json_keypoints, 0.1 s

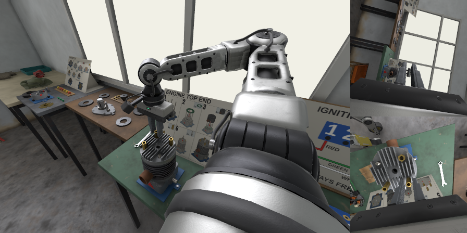R 322 -359 214, 1 0 -100, 100 -7 1, 21. L 480 269 219, 36 -93 0, 0 0 100, 13. Base. Head -60 34. Camera 84 -77 526, 41 -72 -57, -87 -50 0
{"right": {"points": [320.4, -358.2, 333.8, 301.0, -357.1, 213.6, 342.1, -360.0, 214.0]}, "left": {"points": [437.4, 381.4, 219.7, 480.0, 269.2, 235.7, 480.0, 269.3, 203.1]}, "base": [0.0, 0.0, 0.000], "head": [-1.051, 0.601]}

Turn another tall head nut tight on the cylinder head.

{"right": {"points": [321.2, -358.0, 333.8, 302.6, -366.6, 213.7, 340.6, -350.5, 213.8]}, "left": {"points": [437.5, 381.5, 219.6, 480.0, 269.2, 235.7, 480.1, 269.3, 203.0]}, "head": [-1.049, 0.601]}
